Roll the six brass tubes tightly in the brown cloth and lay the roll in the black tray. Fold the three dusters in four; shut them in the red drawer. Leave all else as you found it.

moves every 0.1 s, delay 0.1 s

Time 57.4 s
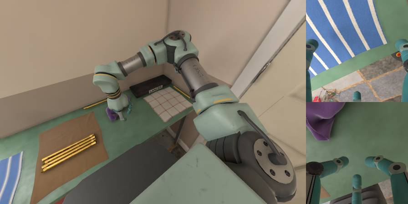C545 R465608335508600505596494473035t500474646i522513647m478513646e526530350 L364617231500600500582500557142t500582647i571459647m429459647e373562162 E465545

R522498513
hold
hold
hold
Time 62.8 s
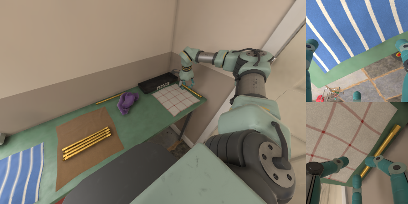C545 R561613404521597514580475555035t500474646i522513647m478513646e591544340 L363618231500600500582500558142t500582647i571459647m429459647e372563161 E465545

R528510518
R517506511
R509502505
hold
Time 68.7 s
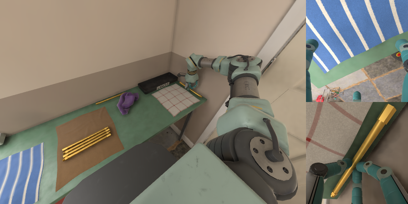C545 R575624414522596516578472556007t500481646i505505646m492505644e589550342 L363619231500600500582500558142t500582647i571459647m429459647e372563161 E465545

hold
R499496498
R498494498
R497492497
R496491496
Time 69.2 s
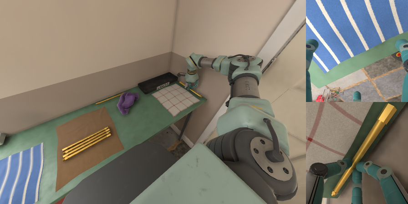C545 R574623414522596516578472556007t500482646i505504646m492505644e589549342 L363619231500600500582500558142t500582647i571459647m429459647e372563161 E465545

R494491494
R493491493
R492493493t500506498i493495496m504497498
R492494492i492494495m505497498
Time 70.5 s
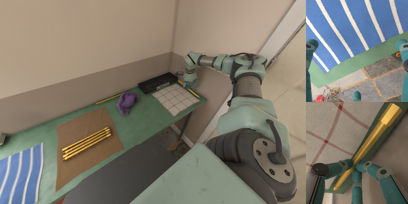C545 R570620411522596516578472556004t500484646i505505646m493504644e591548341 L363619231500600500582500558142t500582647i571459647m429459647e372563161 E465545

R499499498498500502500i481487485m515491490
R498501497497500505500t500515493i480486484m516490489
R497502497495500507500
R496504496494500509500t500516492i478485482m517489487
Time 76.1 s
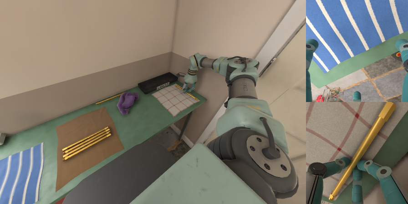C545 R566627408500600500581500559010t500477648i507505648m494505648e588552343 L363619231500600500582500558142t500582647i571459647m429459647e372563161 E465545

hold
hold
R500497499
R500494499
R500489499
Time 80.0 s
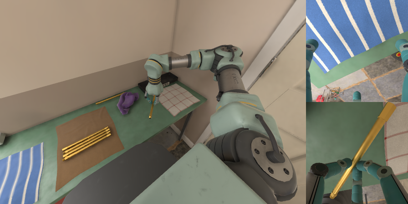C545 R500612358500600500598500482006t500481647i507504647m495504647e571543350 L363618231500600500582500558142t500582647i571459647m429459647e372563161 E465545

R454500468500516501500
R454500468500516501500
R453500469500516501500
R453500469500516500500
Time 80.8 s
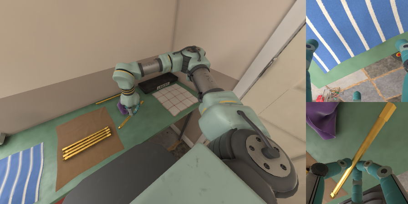C545 R471612338501600500586499449006t500481647i507504647m495504647e540545355 L363619231500600500582500558142t500582647i571459647m429459647e372563161 E465545

R453500470500516501500
R453500470500516501500
R454500469500516501500
R454500469500516501500
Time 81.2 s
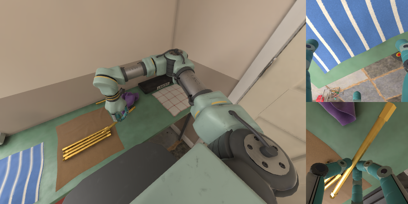C545 R455613329500600500576500435006t500481647i507504647m495504647e524547353 L363619231500600500582500558142t500582647i571459647m429459647e372563161 E465545

R454501469500515500500
R453502469500514500500
R454503469500512500500
R454504469500509501500
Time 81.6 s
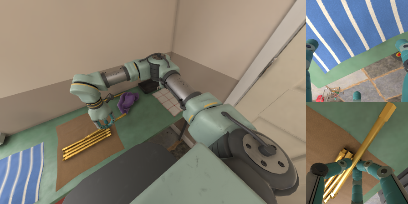C545 R441613320501600500564500424006t500481647i507504647m495504647e507549348 L363619231500600500582500558142t500582647i571459647m429459647e372563161 E465545

R456506470500507501500
R457509471
R459513472
R466516476
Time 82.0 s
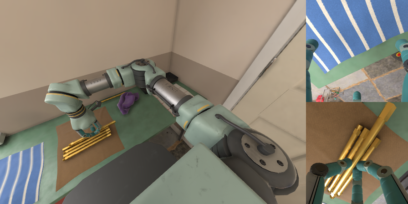C545 R427616312500600500558500418006t500481647i507504647m495504647e493552342 L363619233500600500582500557142t500582647i571459647m429459647e372563163 E465545

R477518483
R488516491
hold
R500504499
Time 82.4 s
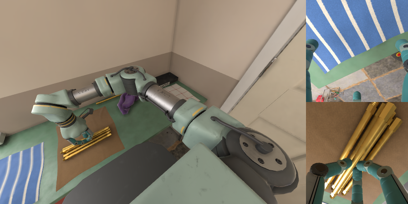C545 R419622307500600500558500418006t500481647i507504647m495504647e484556335 L363619233500600500582500557142t500582647i571459647m429459647e372563164 E465545

hold
hold
R501499500500501500500
hold
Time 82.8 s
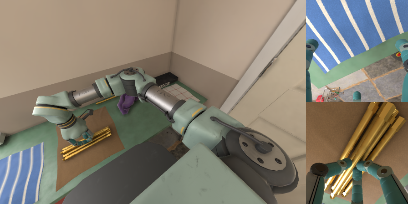C545 R419623307500600500558500418006t500481647i507504647m495504647e483557335 L363619233500600500582500557142t500582647i571459647m429459647e372563164 E465545

hold
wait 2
Rt500505498i497498497m503497497
Rt500502499i504502499m495502499
Rt500501500i509505500m490505500
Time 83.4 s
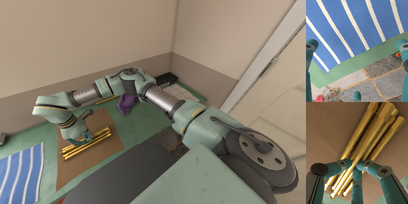C545 R418623307500600500557500418006t500481647i507504647m495504647e483557335 L363619233500600500582500557142t500582647i571459647m429459647e372563164 E465545

Rm490504500
Ri507504501m491504501
Ri503502501m496502501
Rm499501500
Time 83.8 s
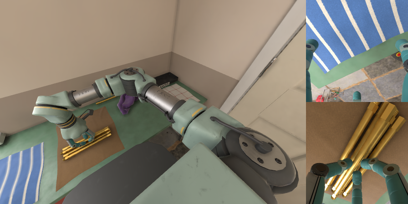C545 R418623307500600500557500418019t500482647i515509647m485508646e483557335 L363619233500600500582500557142t500582647i571459647m429459647e372563164 E465545

hold
hold
hold
hold
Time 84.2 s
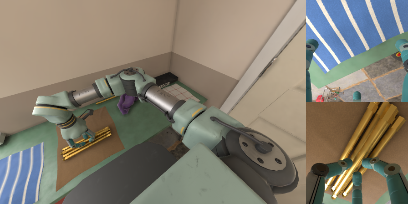C545 R418623307500600500557500418021t500482647i516510647m484510647e483557335 L363619233500600500582500557142t500582647i571459647m429459647e372563164 E465545

hold
hold
R502499500
R503499500
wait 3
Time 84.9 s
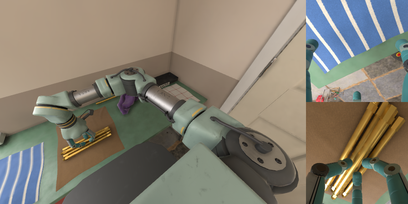C545 R419623307500600500557500418021t500482647i516510647m484510647e483557335 L363619233500600500582500557142t500582647i571459647m429459647e372563164 E465545

Ri500499499
hold
R501494500
R501486500
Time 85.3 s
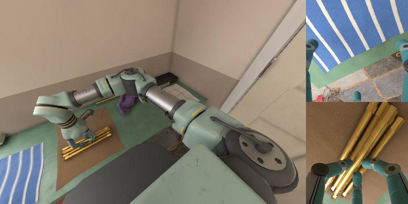C545 R419623307500600500557500418020t500482647i516509647m484510647e484557335 L363619233500600500582500557142t500582647i571459647m429459647e372563164 E465545

R502477504
R504472512
R506473523501500501500
R509479533
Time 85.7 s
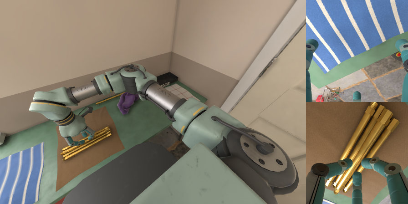C545 R419618308500600500557500418020t500482647i516509646m484510646e484553335 L363619233500600500582500557142t500582647i571459647m429459647e372563164 E465545

R511485542501500501500
R513491548501500501500
R513494552502500501500
R513496553
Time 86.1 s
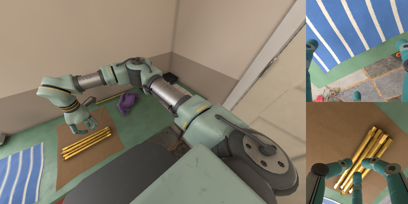C545 R422612320499600501557501418020t500482647i516509646m484510646e490549340 L363619233500600500582500557142t500582647i571459647m429459647e372563164 E465545

R513496553502500501500
R514496554502501501500
R514496554
R514497554502501501500
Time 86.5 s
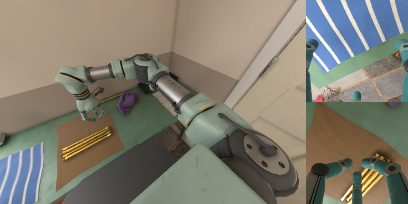C545 R425612337498600502557503418020t500482647i516509646m484510646e497547344 L363619233500600500582500557142t500582647i571459647m429459647e372563163 E465545

R514497554502500501500
R513497553502500502500
R513496549
R511497541
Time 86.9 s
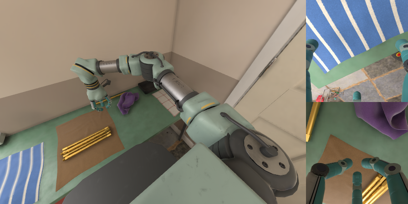C545 R429611352497600504557505418020t500482647i516509646m484510646e501547345 L363619231500600500582500558142t500582647i571459647m429459647e373563161 E465545

R509497529501500501500
R505498516
hold
R501499501501500500500
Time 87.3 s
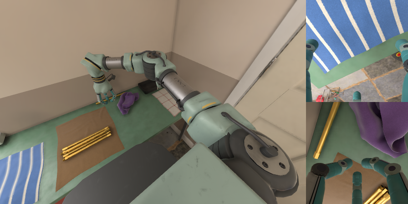C545 R431610363496600505557506418020t500482647i516509646m484510646e503547346 L363618231500600500582500558142t500582647i571459647m429459647e373563161 E465545

R501499500
hold
Rt500493499
Rt500492500
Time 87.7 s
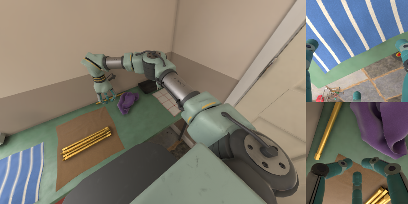C545 R431610363496600506557507418020t500482647i516509646m484510646e503546346 L363619231500600500582500558142t500582647i571459647m429459647e373563161 E465545

Rt500485503
Rt500485503
Rt500485502
Rt500485501
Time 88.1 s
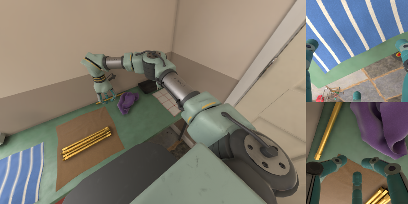C545 R431610363496600506557507418030t500468649i516509646m484510646e503546346 L363619231500600500582500558142t500582647i571459647m429459647e373563161 E465545

Rt500485500
Rt500485500
Rt500485499
Rt500489499
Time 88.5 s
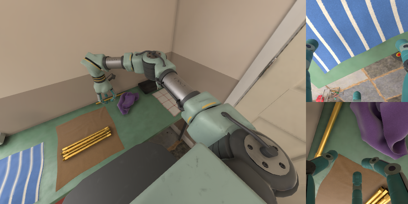C545 R431610363496600506557507418042t500450650i516509646m484510646e503546346 L363619231500600500582500558142t500582647i571459647m429459647e373563161 E465545

Rt500492499
Rt500495500
Rt500496500
Rt500497500
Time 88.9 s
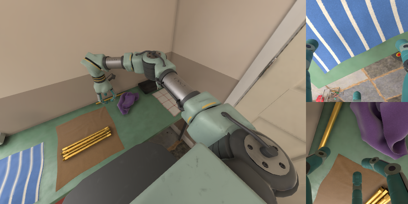C545 R431610363496600506557507418050t500438649i516509646m484510646e503546346 L363619231500600500582500558142t500582647i571459647m429459647e373563161 E465545

Rt500497500
R502499501t500497500
R502502504t500497500
R503505508t500497500
R504509512t500497500
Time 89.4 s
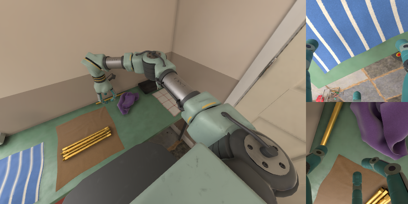C545 R431611364496600506557507418053t500433649i516509646m484510646e503547346 L363619231500600500582500558142t500582647i571459647m429459647e373563161 E465545

R504511515t500497500
R504512517t500497500
R504512518t500497500
R505513518t500497500
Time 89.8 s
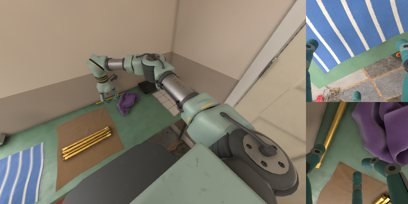C545 R432614369496600506557507418056t500429649i516509646m484510646e502549346 L363618231500600500582500558142t500582647i571459647m429459647e373563161 E465545

R505512517t500496499
R504509514t500496499
R503506510t500496499
Rt500497500
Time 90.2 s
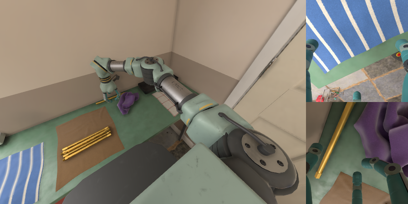C545 R433618374496600506557507418059t500424648i516509646m484510646e501552345 L363618231500600500582500558142t500582647i571459647m429459647e373563161 E465545

Rt500497500
Rt500497499
Rt500495499
hold
Rt500496499
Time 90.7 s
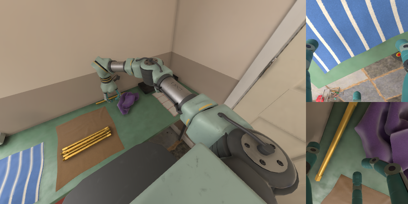C545 R433619375496600506557507418062t500419647i516509646m484510646e501553345 L363619231500600500582500558142t500582647i571459647m429459647e373563161 E465545

R501501499t500495498
R501504499
R501509499t500497499
R501513499
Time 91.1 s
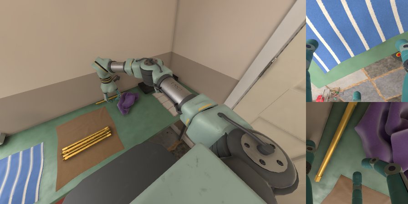C545 R433620375496600506557507418066t500413645i516509646m484510646e501553345 L363618231500600500582500558142t500582647i571459647m429459647e373563161 E465545

R501515499
R501516499
R501514498
R501511499
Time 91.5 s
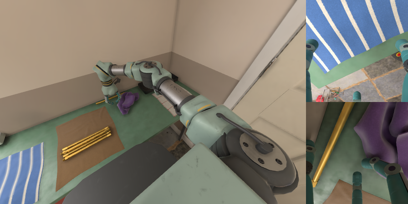C545 R433625375496600506557507418067t500412645i516509646m484510646e500556345 L363619231500600500582500558142t500582647i571459647m429459647e373563161 E465545

hold
hold
hold
hold
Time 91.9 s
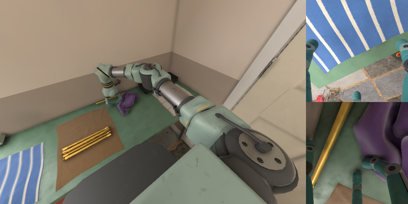C545 R433627375496600506557507418067t500412645i516509646m484510646e500558344 L363618231500600500582500558142t500582647i571459647m429459647e373563161 E465545

Rt500508501i504503500m496502500
Rt500518501
Rt500516501
Rt500516500
Rt500510500i498499500m502498500
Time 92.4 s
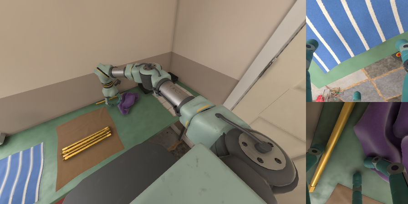C545 R433627375496600506557507418061t500429647i519511646m481511646e500558344 L363619231500600500582500558142t500582647i571459647m429459647e373563161 E465545

Rt500514501i490494497m510494497
Rt500512500i488493495m512493495
Rt500512500i488493495m513493495
Rt500510499i490494496m510494496
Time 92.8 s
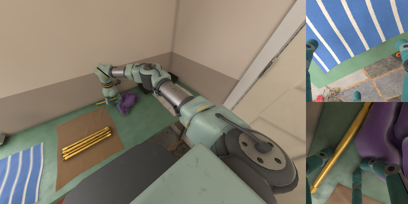C545 R433627375496600506557507418037t500444647i511506643m490506643e500558344 L363619231500600500582500558142t500582647i571459647m429459647e373563161 E465545

Rt500509499i492495497m508495497
Rt500509499i491495497m509495497
Rt500510499i489495496m511495496
Rt500509499i487494495m513494495
